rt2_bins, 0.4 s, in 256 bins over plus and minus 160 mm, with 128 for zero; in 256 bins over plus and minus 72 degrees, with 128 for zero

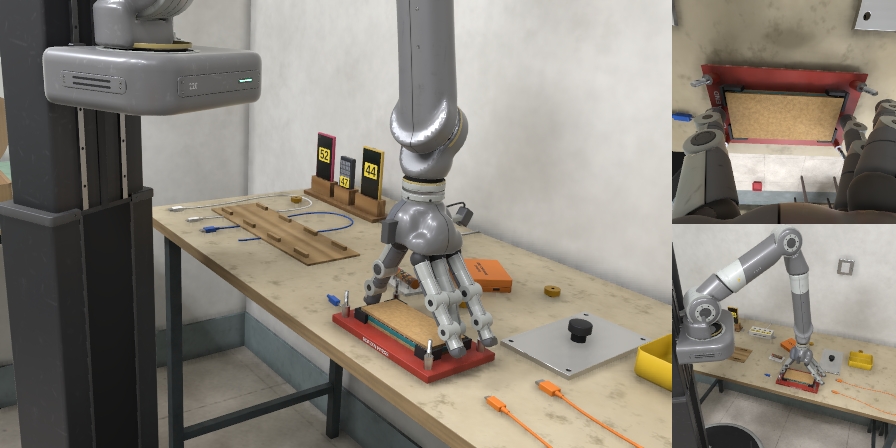R 475 76 42, 1 0 -100, 89 -46 1, 152, tips 0 -93 176, 30 119 162, 0 90 178, -30 120 161. Base. Camera 779 -798 458, -43 86 -30, 89 46 5

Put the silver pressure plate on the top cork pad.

0 128 128 150 128 128 128 0 128 128 128 128 128 127 128 128 128 128 129 127 128 128 128
